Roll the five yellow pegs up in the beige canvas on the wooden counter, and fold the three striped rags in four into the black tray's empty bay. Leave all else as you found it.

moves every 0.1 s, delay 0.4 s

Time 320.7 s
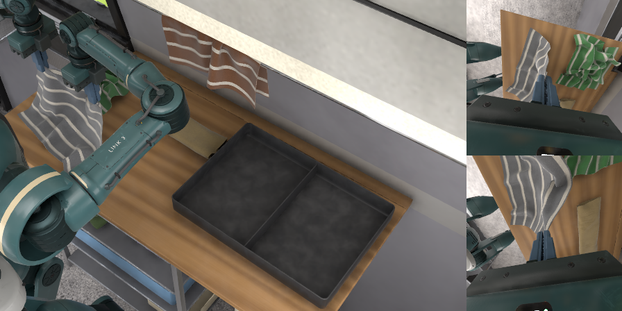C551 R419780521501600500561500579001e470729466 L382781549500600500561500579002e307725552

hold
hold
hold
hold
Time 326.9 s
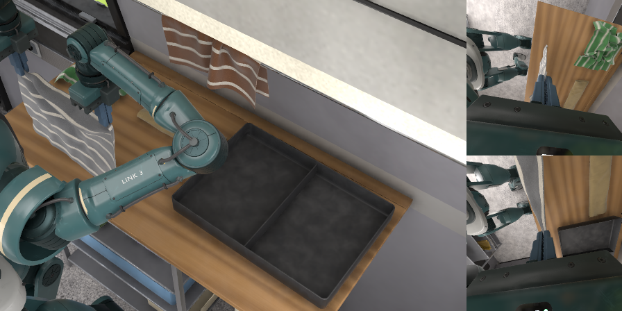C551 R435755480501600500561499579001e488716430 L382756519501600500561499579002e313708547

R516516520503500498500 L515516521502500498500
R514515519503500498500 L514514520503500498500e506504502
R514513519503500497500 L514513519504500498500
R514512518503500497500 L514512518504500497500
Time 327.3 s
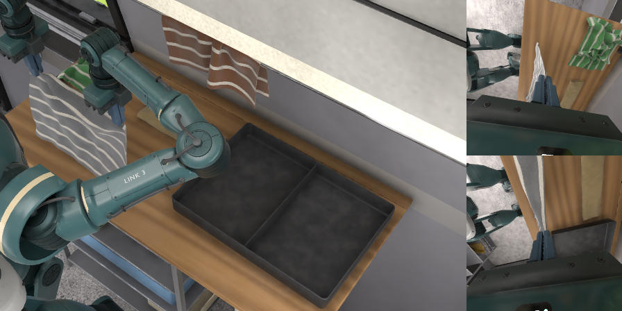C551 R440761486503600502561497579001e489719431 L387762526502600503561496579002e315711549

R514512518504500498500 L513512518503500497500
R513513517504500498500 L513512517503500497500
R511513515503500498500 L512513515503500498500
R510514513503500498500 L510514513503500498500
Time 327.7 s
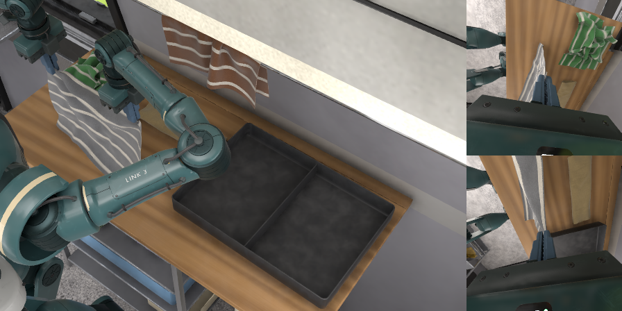C551 R448769496507600506561491579001e490723434 L395770535505600507561491579002e319714550

R509514511502500498500 L509514512503500498500
R508514510502500498500 L508514510502500498500
R507514509502500498500 L507513509502500498500e504502501
R506513509502500498500 L506513508502500498500
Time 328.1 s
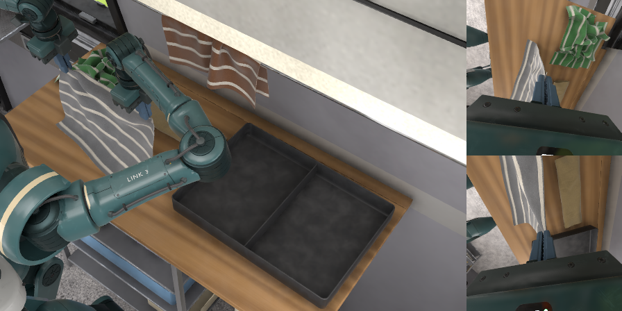C551 R453774503509599511560486578001e490727435 L400775542509599511560486578002e322717552

R505512507502500498500 L505511507502500498500
R504511505502500499500 L504511506502500499500
R503506503 L503506504
hold
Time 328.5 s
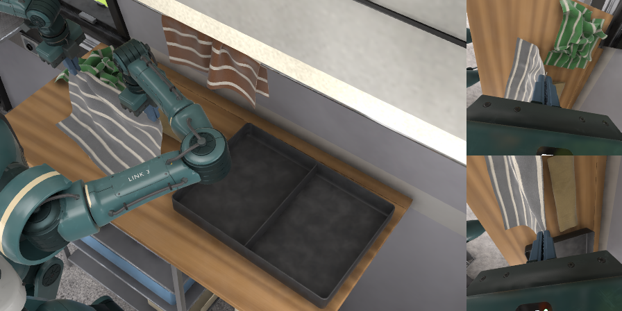C551 R456780507512598514560482578001e490730436 L403781547512598515560481578002e324719553

R500500500
hold
hold
hold
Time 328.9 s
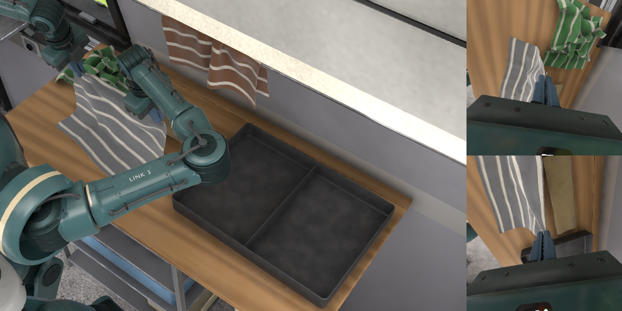C551 R458784509513598516560479577001e490732437 L405785549513598517560479577002e325721553

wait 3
R498493497 L498493496499500500500
R495485493499500501500 L495485492498500501500
R493477488497500502500 L491478488497500502500
R491474485496500503500 L489474485497500503500
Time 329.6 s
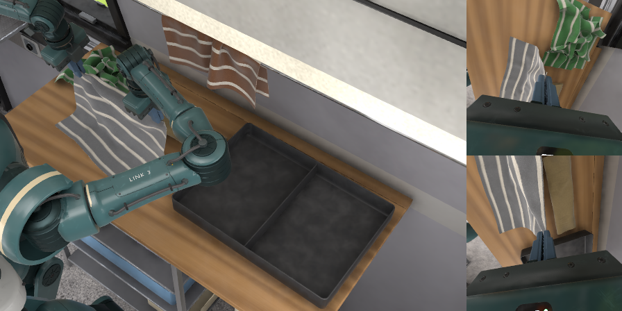C551 R458784509513598516560479577001e490732437 L405785549513598517560479577002e325721553

R490472482496500503500 L488471480496500504500
R489470480495500503500 L486471477495500504500
R489471477495500504500 L484472474495500504500e493485494
R488474475495500504500 L482475471495500504500e493485493
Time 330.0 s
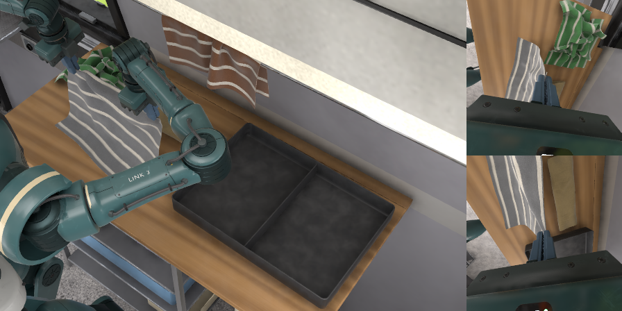C551 R456778506512598514560482578001e490729436 L403779546511598514560482578002e323719553

R489477474495500504500 L482478468495499504500e494488494
R489480473495500503500 L482482467495500504500e495490495
R491483473496500503500 L482485467496500503500e495490495
R492486473496500503500 L482487466496500503500e496490495
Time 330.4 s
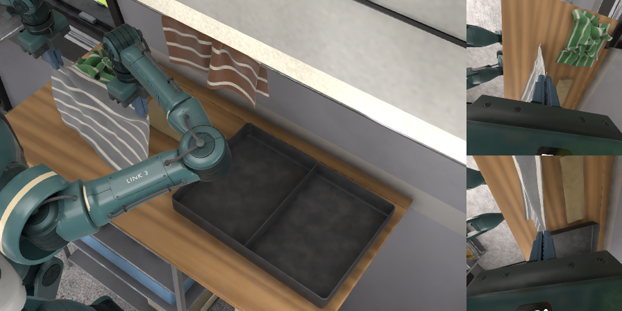C551 R451764496506600506561491579001e490724433 L396765535505600507561491579002e321713550

R493489475497500503500 L484490467496500503500e498491495
R494491477497500502500 L487492470497500502500e499492495
R496494481497500502500 L489495475497500502500e500494496
R497497486 L491497481e500495498
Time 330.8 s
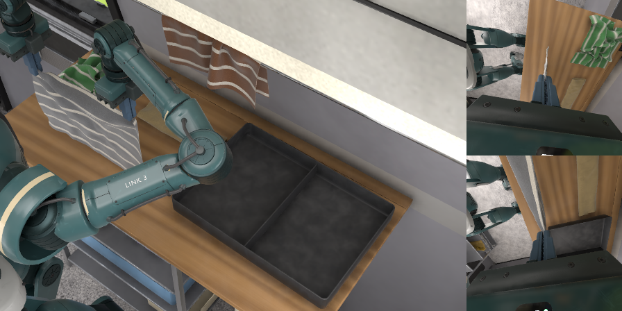C551 R447757486502600501561498579001e491720428 L389758522501600501561498579002e318708548

R498499493 L495499490
R499499498499500500500
R500500500
hold
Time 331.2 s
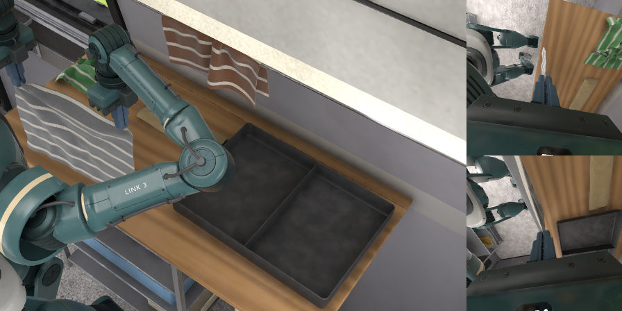C551 R444753475498600496561504579001e491719423 L382754508497600497561504579002e317704546

hold
hold
hold
R499506498 L502506503
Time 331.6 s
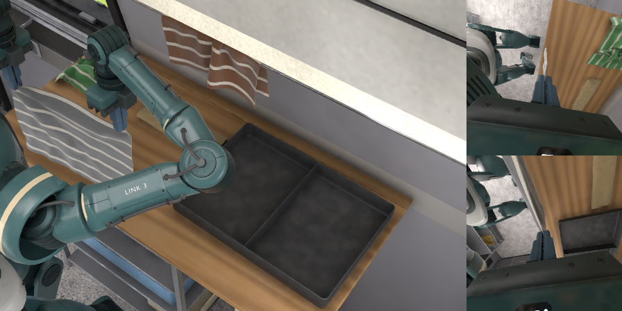C551 R443752474498600495561505579001e492719422 L381754506497600496561505579002e317704545

R497512495501500500500 L505513506
R497516494 L506516508
R499517496501500499500 L507516509501500499500
R501516500 L510516512502500498500
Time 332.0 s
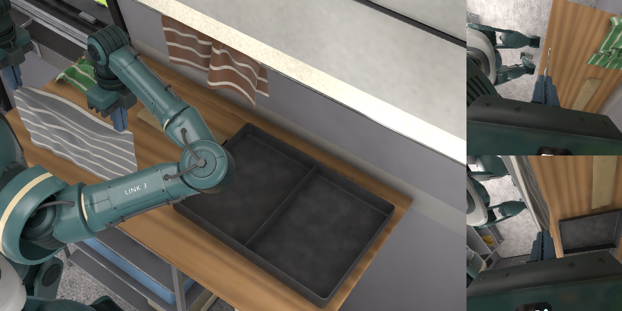C551 R443753474498600495561505579001e492719422 L381755507497600496561505579002e317704545

R504515505502500499500 L512515516502500498500
R509515512502500498500 L514514519502500499500e505505503
R513515517502500498500 L516513521503500499500
R516514521502500498500 L517513522503500498500
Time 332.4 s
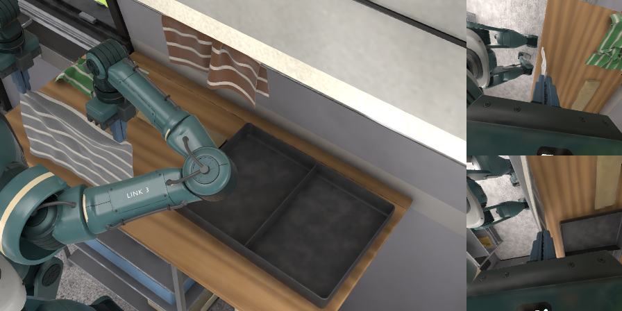C551 R443760472499600497561503579001e493722420 L384761510498600497561503579002e319707547

R518514523503500498500e500505505 L517513523503500498500
R517514523504500498500 L517513523503500497500
R516515521504500497500 L517514522504500497500
R515516519504500496500 L516515521505500496500
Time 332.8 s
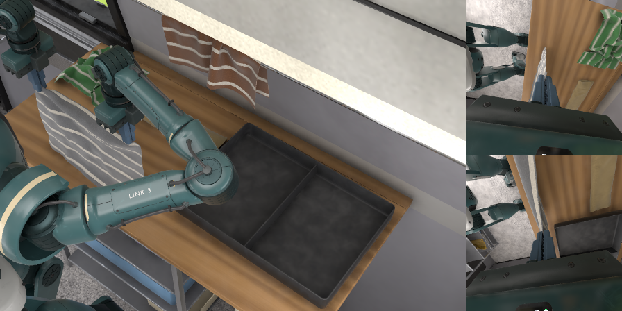C551 R446765476501600499561500579001e494725421 L390767517500600500561500579002e322710549

R515516519505500496500 L515516521505500496500e505505502
R514515518505500496500 L514515520505500496500
R513514517505500497500 L514514518504500497500
R512513516504500497500 L513513517504500497500
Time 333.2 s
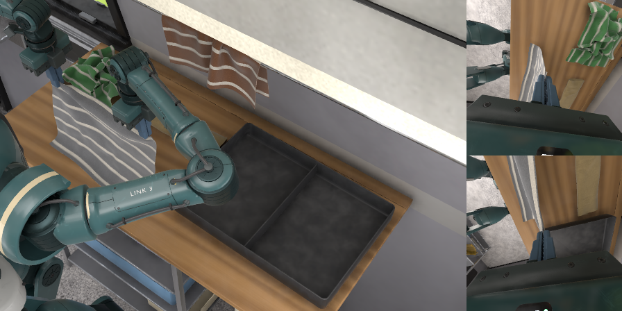C551 R454773487505600505561493579001e494728423 L398774528504600505561493579002e325713551

R511512514504500497500 L512512515504500497500
R509511513503500497500 L510511513503500497500
R508509510503500498500 L507509510503500498500
R505505506502500499500 L504505506
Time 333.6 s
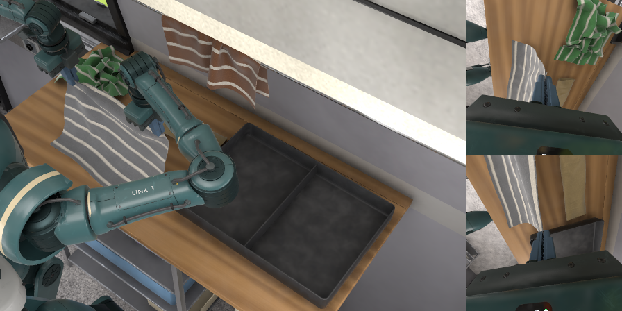C551 R460779495510599512560485578001e494732425 L404781537509599512560485578002e328716552

hold
R500500500
hold
hold
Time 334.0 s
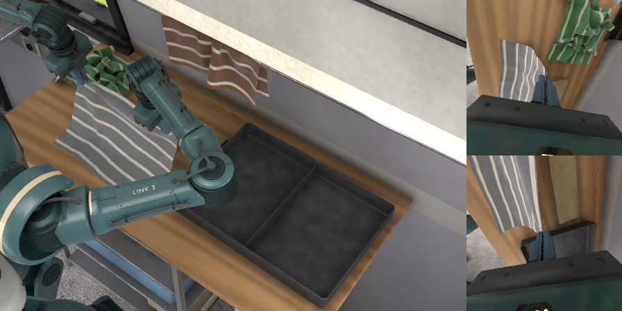C551 R464783500513598515560480578001e494734426 L408785542512598516560480578002e330719553

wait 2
R499504500 L500506502
R498509499499500500500 L501512504499500500500
R497513498499500501500 L500515504498500501500
R496514497499500501500 L499516503e503504501
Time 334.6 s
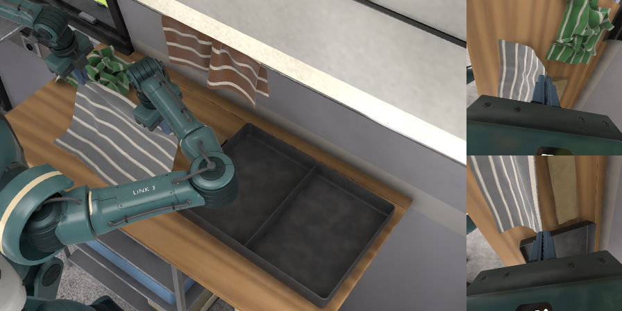C551 R464784500513598516560479578001e494735426 L408785542512598516560479577002e330719553

R495515496498500502500 L498518501499500501500
R494516494497500502500 L497518499498500502500
R491516492497500502500e500504501 L494518496497500503500
R488516489497500503500e500504500 L491517493496500503500
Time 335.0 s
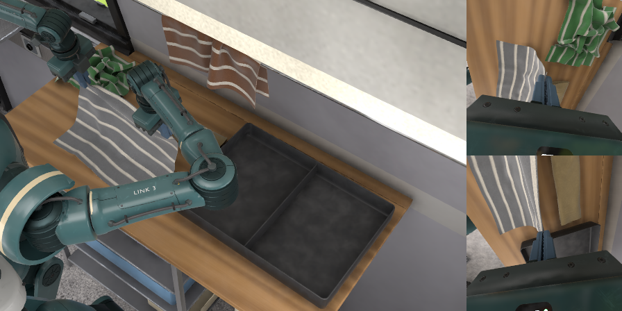C551 R464787500513598515560480578001e494736427 L408789543512598515560481578002e330722553

R487517486496500503500e501506498 L488517489496500502500
R487517484496500503500e501508497 L487518487496500502500
R486518484496500503500e500507499 L488517488496500503500
R487518485496500503500e501507499 L489516489497500503500
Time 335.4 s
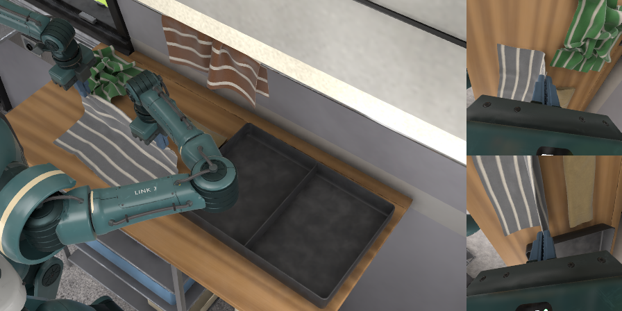C551 R461794497510599511560485578001e494739427 L407797543509599512560485578002e332724554

R487518486497500502500 L490517489497500503500
R488518486497500502500 L490517489497500503500
R488517487497500502500 L490516489497500502500
R489517487497500502500 L491515490497500502500
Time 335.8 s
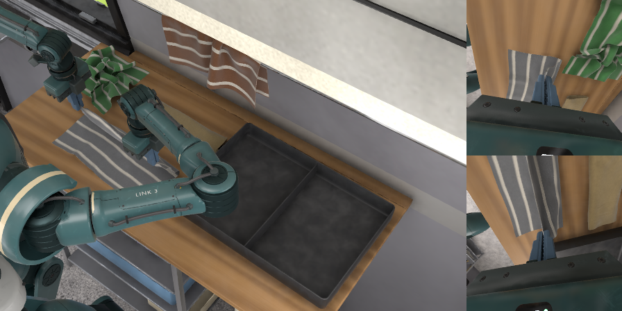C551 R454803490505600505561493579001e494742426 L401805537505600505561493579002e330728555

R489516487497500502500 L492514491497500502500
R491515488498500502500 L493514491497500502500
R492514489498500502500 L494512492498499502500
R493513490498500502500 L494511492
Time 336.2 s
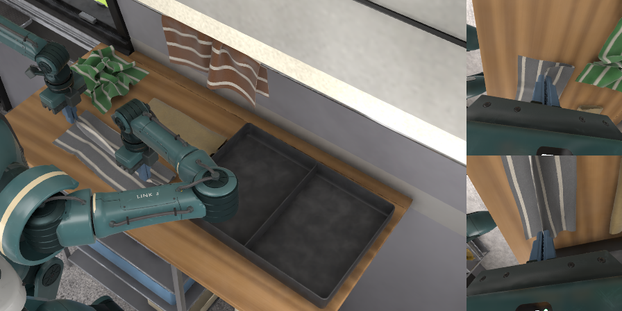C551 R449810484502600500561499579001e494746426 L397813532501600501561499579002e330732556

R494511492 L495510493499500501500e503503500
R494509493499500501500 L496508495498501501500e502501500
R496506495 L498505497
hold
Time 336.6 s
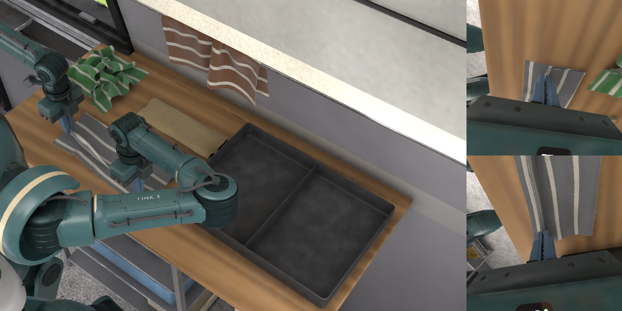C551 R445816480499600497561503579001e494749425 L394818529498600498561503580002e330735556

hold
hold
R500500500500500500519 L500500500500500500518
hold
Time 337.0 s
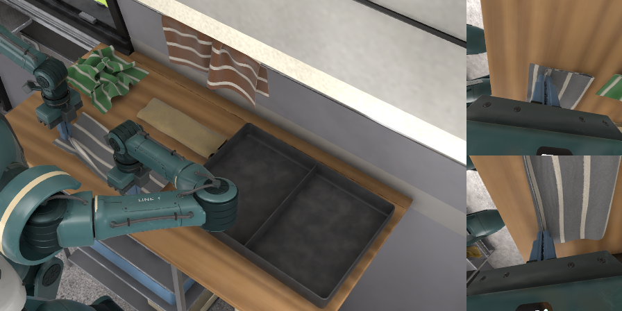C551 R443820477498600496561505579001e494752425 L392821527497600496561505579002e331736556

hold
hold
hold
hold
hold
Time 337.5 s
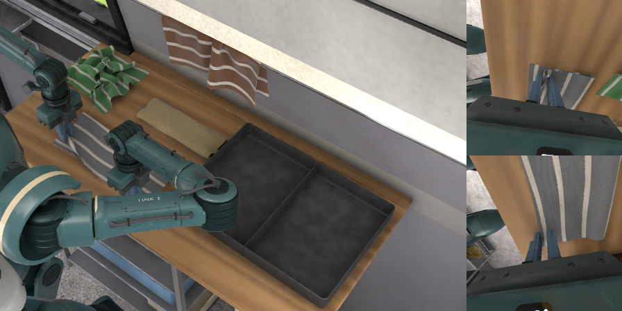C551 R443820477498600496561505579016e494752425 L392821527497600496561505579017e331736556

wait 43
R499500498500500500503 L498500498
R496501494 L496501495
R494502492 L493502491500499500503
R493502492 L491502488
R493502491 L491501488500500500500
R494501491 L490501487
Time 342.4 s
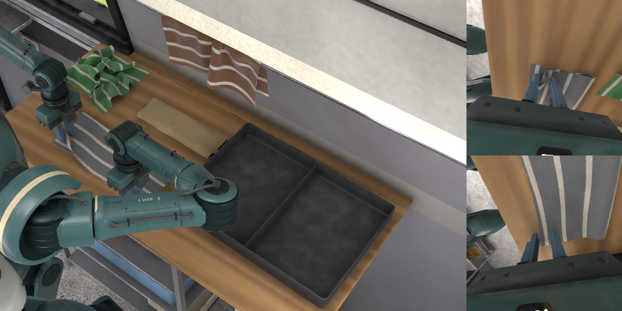C551 R442820476498600496561505579023e494752425 L392821526497600496561505579020e331736556

R494500491500500500503 L489500486
R493498491 L489499486
R494497493 L491498489500500500505
R497496497 L495496494
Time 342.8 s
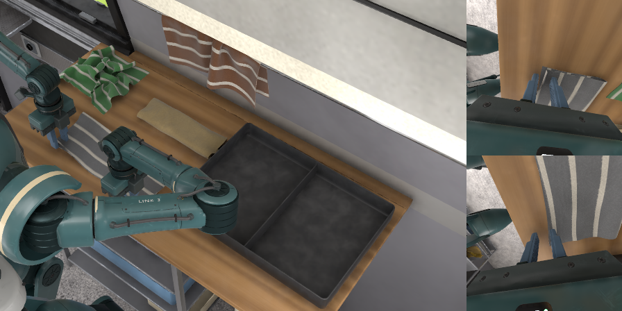C551 R440821472498600496561505579023e494753424 L388822521497600496561505579023e329737556

R498493501500500500505 L498493498500500500503
R498489503 L500490500
R498487504500500499500 L500487501501500500503
R498485505501500499500 L500485501
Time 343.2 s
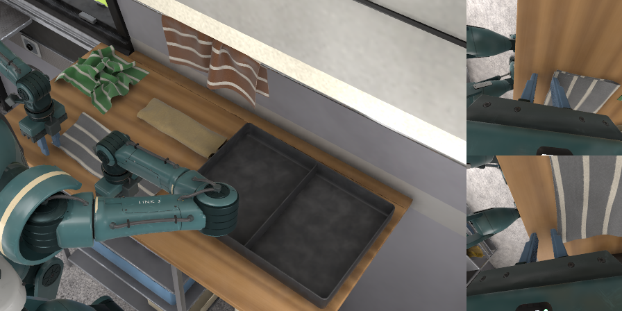C551 R437820469498600496561505579026e494753423 L384821516497600496561505579028e328737556

R498483507501500500505 L499483501e495488499
R499482509 L499482502500500499500e495487497
R500486508 L500486501
hold
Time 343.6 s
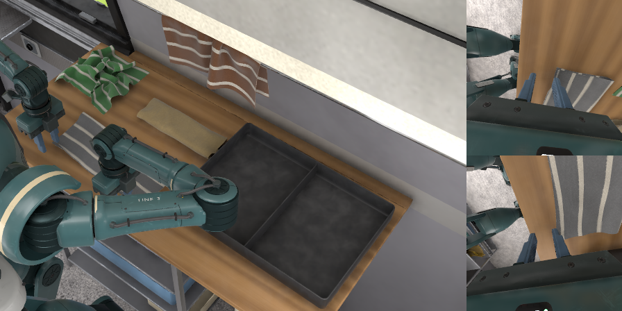C551 R436815470499600496561504579031e494751424 L384816516497600497561504579033e327735556

L501499500500500500503
R500500500 L500500500
hold
hold
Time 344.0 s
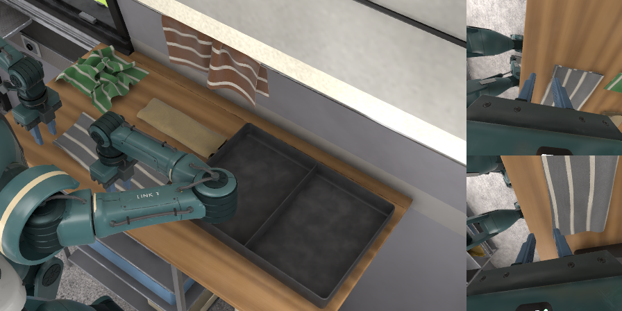C551 R436809473499600497561503579036e494748427 L383810516498600497561503579033e324730555

hold
R498499502500504500500 L502499503500503500500
R495497504500507499500 L503498505500507500500
R494497506500509499500e497497511 L504498506501509500500
R493497506500510500497e497495511 L504498506501509500497
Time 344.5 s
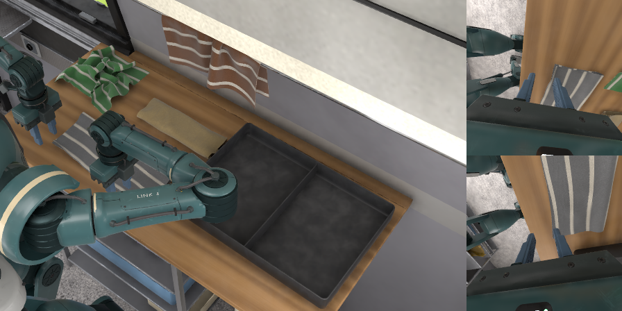C551 R436809473499600497561504579036e494748427 L383810516498600497561503579036e324730555

R492497507501511500500e497497511 L504498507500510500500
R492497507500512500500 L505498507500511500500
R491497508500512500500 L505498507500511499500
R491498508500513500500 L505499507500511499500
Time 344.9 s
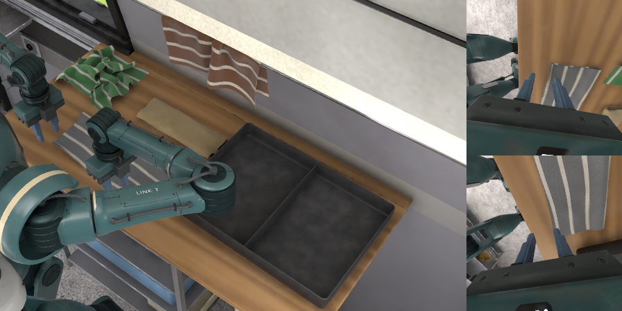C551 R434808475499600497569503572035e493747430 L385809519498600498568503573036e324729555

R490498509500513499500 L505498508500512500500
R489498510500513499500 L505498508501512500500
R488498511501514500500 L506499509501513499500
R488498511501515500500 L506499509500513499497
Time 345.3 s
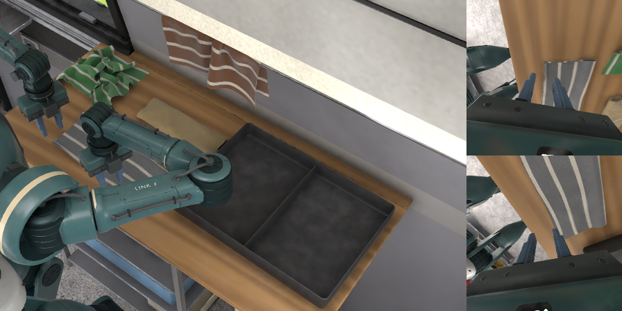C551 R430807478499600497581502559033e492746435 L387809522499600498579502561033e325729555

R488499512500515500500 L506499509500513500500
R487499512500515500497 L506499509501514500500
R487499512500515499500 L506500509501514499500e501496500
R487499512500515499500 L506500510500514499500e500497500
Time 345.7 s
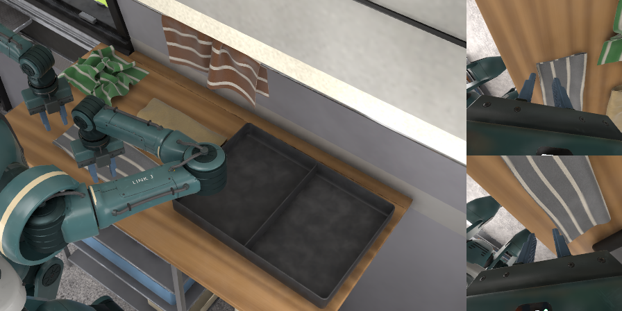C551 R425806483499600498592501540033e489747442 L389808525499600499590501544033e325730555

R486500513501515500500 L506499510500514500500
R486500514501515500500 L506500509500514500500
R486500514500515499500 L506500509500514499500
R486500514500515499500 L506500510500515499500
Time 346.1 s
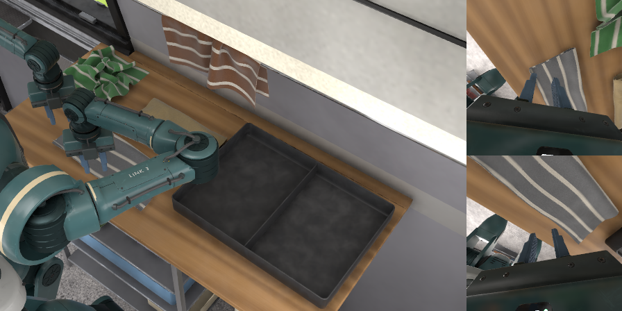C551 R420805487500600498598501521030e485747450 L392808529499600500596501527030e326729555

R486501514501514499500 L507500511499515499500
R486501514501514498500 L508501511499515499500
R486502515501513498500 L507501512499515498500
R486502515501513498500 L507502512498515498500
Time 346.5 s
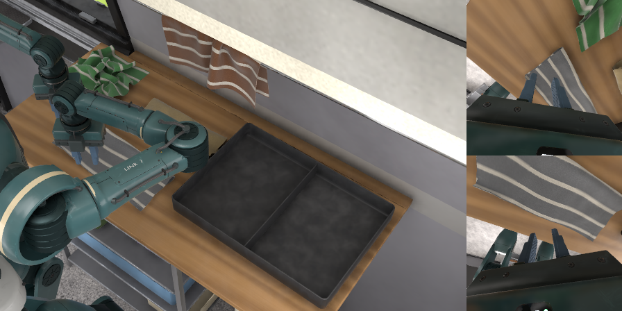C551 R414805494501600499600499495030e480748457 L395808533500600499600500503030e326730555

R486503515501513498500 L507502512498515499500
R486504515501512499500e482498515 L507502511499515499500
R486504516500512499500 L506503509499514499500
R486504516500512498500 L505503508499513499500e504501500
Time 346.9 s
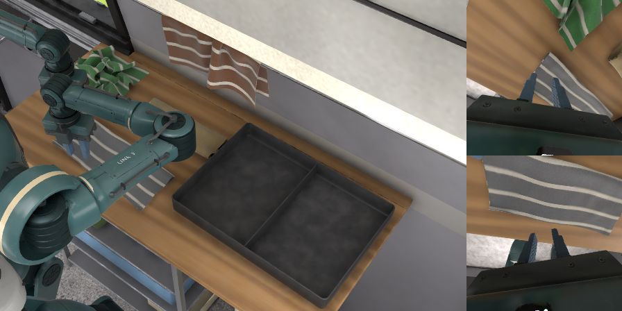C551 R407806501503600500597497474030e473749465 L398808539502600497598498480030e327731556

R485505516501512498500 L504504507499513499500e504500500
R484505516501511499500 L503504506499513499500
R484505516501510499500 L502504503499512499500
R484506515501509499500 L501505502499511499500
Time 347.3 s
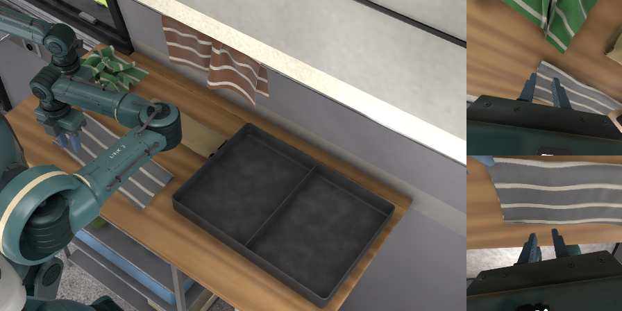C551 R401807508506600499590494456030e465748472 L401809543502600494591496459030e328733556

R483508516501506499500 L501507501
R482511516 L500509500500502500500
R482513516 L500512500
R484513515 L500513500
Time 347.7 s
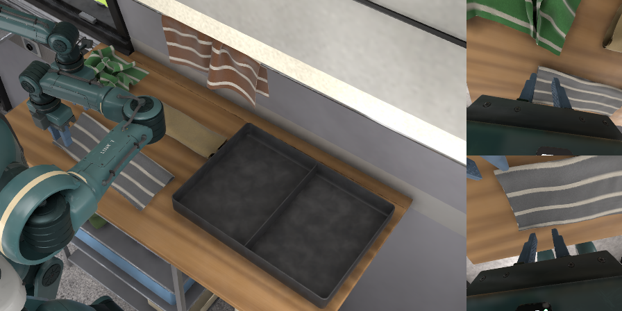C551 R395809514508600499582493443030e456750477 L402811545502600492583494444030e329734556

R490508509 L500508500
R497502503
hold
hold
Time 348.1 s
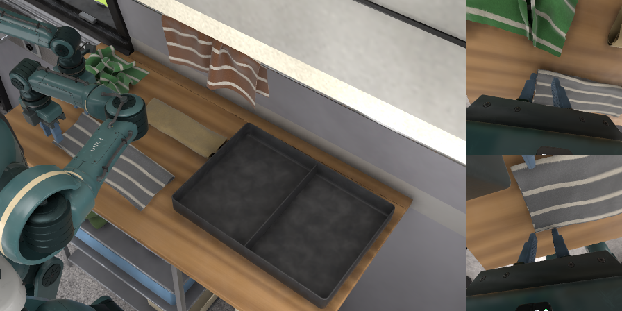C551 R387815522509600499579493439030e446753481 L402815545502600492579493439030e330737556

R502501502 L499502501
R504503503 L499504501
R506506503 L499506501
R505507502 L499507501
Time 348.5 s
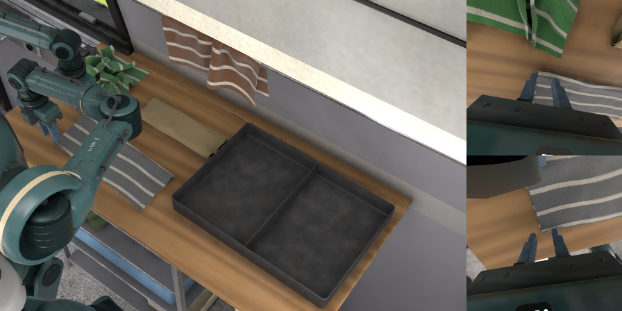C551 R385816523509600499579493439030e443754482 L402817545502600492579493440030e330738556

R503508501 L500508500
R502508501 L500508500
R501507501 L500507500
R500506500 L500506500
